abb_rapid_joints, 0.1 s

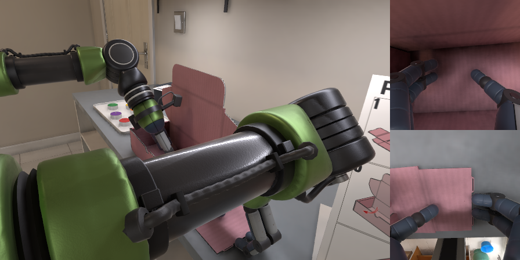R joints 4 6 85 45 -91 91, 506 -159 2, 1 8 -100, -6 -99 -8, 45, tips 0 -32 129, 12 31 131, -12 31 131. L joints -8 -1 95 38 -77 73, 531 94 23, 42 -1 -91, -22 -97 -9, 51, tips 0 33 145, 12 -34 146, -12 -34 147. Torso joints 747. Base. Camera 277 -332 313, 56 71 -42, 80 -60 5
T_ROB_R: MoveAbsJ [3.6,6.3,84.7,44.7,-90.7,90.5], vmax, fine, tool0;
T_ROB_R: g_MoveTo 45.1;
T_ROB_R: Set_thumb [0.0,-31.6,129.3];
T_ROB_R: Set_index [11.5,30.7,130.6];
T_ROB_R: Set_middle [-11.5,30.6,130.6];
T_ROB_L: MoveAbsJ [-8.5,-0.7,94.9,37.9,-77.3,73.0], vmax, fine, tool0;
T_ROB_L: g_MoveTo 50.5;
T_ROB_L: Set_thumb [0.0,33.3,144.8];
T_ROB_L: Set_index [11.5,-34.3,146.2];
T_ROB_L: Set_middle [-11.5,-34.3,146.7];
Set_torso [747.3];
Set_base [0.0,0.0,0.0];

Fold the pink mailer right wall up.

T_ROB_R: MoveAbsJ [2.2,6.5,84.2,44.8,-89.6,91.4], vmax, fine, tool0;
T_ROB_R: g_MoveTo 45.3;
T_ROB_R: Set_thumb [0.0,-31.8,129.4];
T_ROB_R: Set_index [11.5,31.0,131.1];
T_ROB_R: Set_middle [-11.5,31.2,130.5];
T_ROB_L: MoveAbsJ [-9.1,-0.5,93.3,36.4,-76.2,73.2], vmax, fine, tool0;
T_ROB_L: g_MoveTo 58.6;
T_ROB_L: Set_thumb [0.0,41.2,147.7];
T_ROB_L: Set_index [11.5,-34.5,146.1];
T_ROB_L: Set_middle [-11.5,-34.0,146.7];
Set_torso [746.4];
Set_base [0.0,-0.1,0.0];
